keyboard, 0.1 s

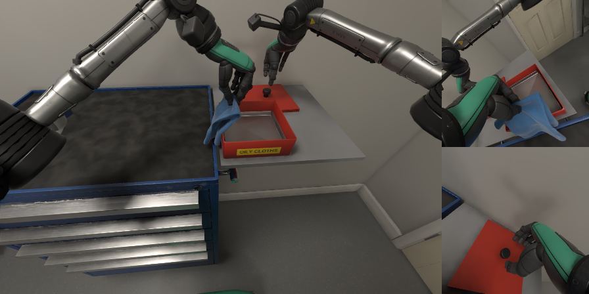R 167 260 591, 0 100 0, 1 0 100, 50, tips 15 14 124, 21 79 125, 4 79 125, -12 80 122, -28 82 109. L 40 228 385, 4 100 1, -98 4 -17, 0, tips 12 -35 125, 18 -49 125, 3 -50 125, -12 -47 122, -28 -49 109. Base. Head -6 39. Camera 1306, 1 71 70, 100 -1 0

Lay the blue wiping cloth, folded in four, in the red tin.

R> x1 L> d14 f8 w1 l1
